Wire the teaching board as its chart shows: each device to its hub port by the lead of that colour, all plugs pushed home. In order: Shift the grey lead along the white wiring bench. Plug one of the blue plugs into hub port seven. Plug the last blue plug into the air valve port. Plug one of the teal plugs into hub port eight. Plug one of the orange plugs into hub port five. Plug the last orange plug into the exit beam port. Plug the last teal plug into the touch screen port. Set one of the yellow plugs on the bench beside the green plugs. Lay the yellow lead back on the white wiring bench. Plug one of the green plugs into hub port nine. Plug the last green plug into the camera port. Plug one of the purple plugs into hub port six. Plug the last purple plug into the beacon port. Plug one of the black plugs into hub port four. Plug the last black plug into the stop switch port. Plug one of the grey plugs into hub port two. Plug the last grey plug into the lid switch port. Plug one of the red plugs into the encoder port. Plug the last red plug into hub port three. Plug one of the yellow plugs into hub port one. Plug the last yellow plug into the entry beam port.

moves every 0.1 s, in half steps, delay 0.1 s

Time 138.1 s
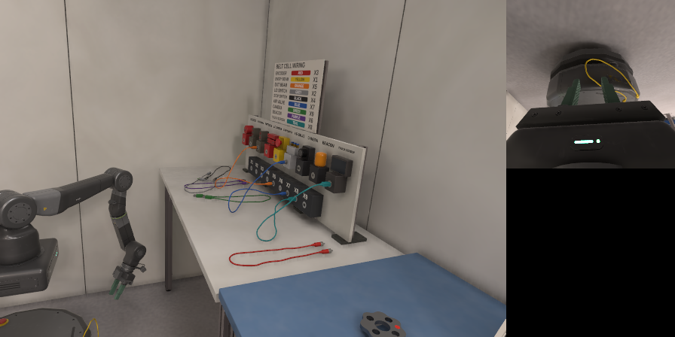C515 R351758581465585460576500435040e352619605

R500526500e502526498
hold
R498500498
hold
hold
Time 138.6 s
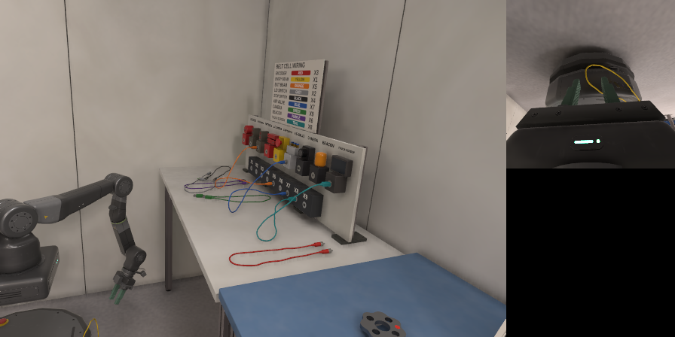C515 R351763582465585460576500435040e352622605

hold
E151500
hold
hold
hold
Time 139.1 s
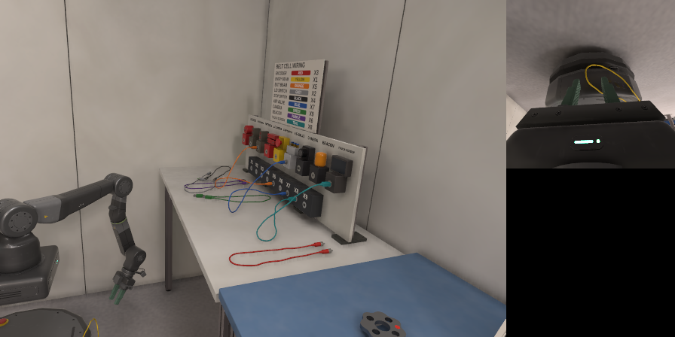C515 R351763582465585460576500435040e352622605

hold
hold
R486514492496500505488
R473528483490500509500
R465540475483500515500
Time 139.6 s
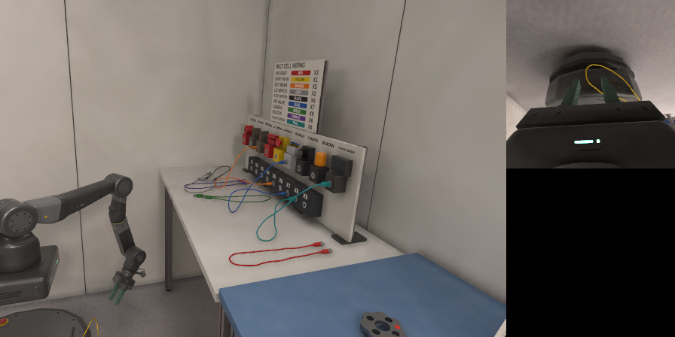C515 R350764581464584459576500435040e352624605

R460544471480500518500
R457548468481500516500
R459548467487500512500
R466546467
R471540471
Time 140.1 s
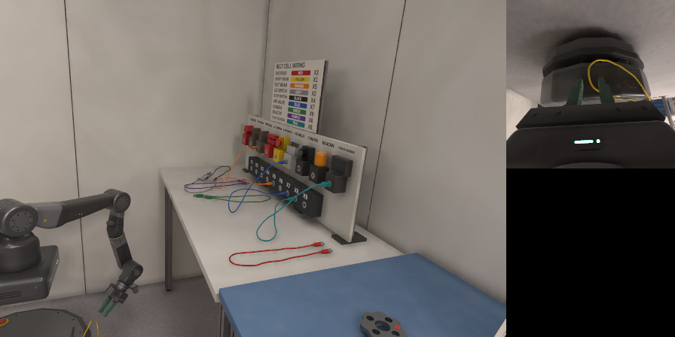C515 R339777573454570446576500435028e348644605

R477528476
R485518483500500500472
R493510491
hold
hold
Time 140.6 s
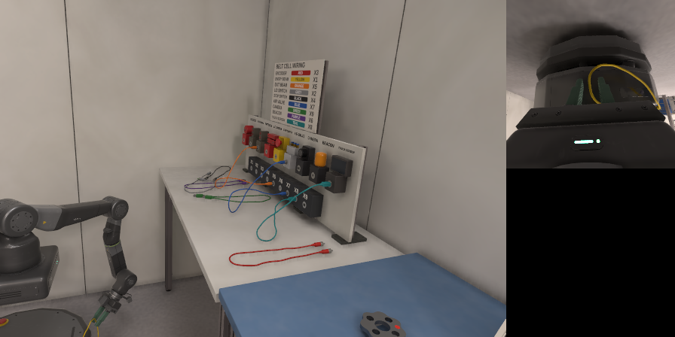C515 R334784567453569445576500435028e346652605

hold
R500498500
hold
hold
R509482510
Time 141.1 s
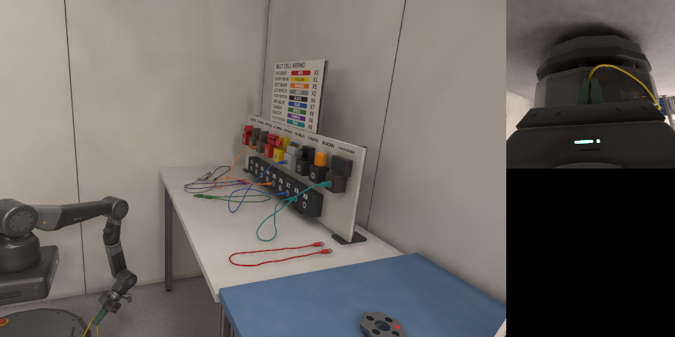C515 R334784567453569445576500435003e346651605

R520462519
R530442523
R534426522
R538406517503500499500
R542390508504500495500
